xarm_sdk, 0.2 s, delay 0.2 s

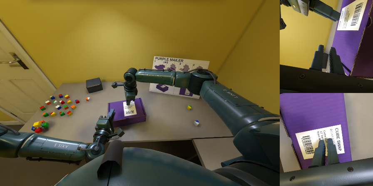R 511 -30 115, 3 16 -99, 100 1 3, 7. L 438 64 137, 94 -29 -17, -17 0 -98, 14. Base. Head -13 43. Camera 110 -18 575, 71 -16 -69, -22 -98 0
right.set_servo_cartesian([511.2, -29.5, 114.6, 178.2, -9.4, 90.9])
right.set_gripper_position(52)
left.set_servo_cartesian([438.0, 64.4, 137.0, -99.6, -2.6, -106.4])
left.set_gripper_position(110)
base.move(0.0, 0.0, 0.0)
head.move(-12.6, 43.5)

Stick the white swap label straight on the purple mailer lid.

right.set_servo_cartesian([499.7, -30.2, 90.8, 178.4, -9.4, 90.8])
right.set_gripper_position(65)
left.set_servo_cartesian([459.9, 146.7, 149.6, -99.6, -2.6, -106.3])
base.move(0.0, -0.1, 0.0)
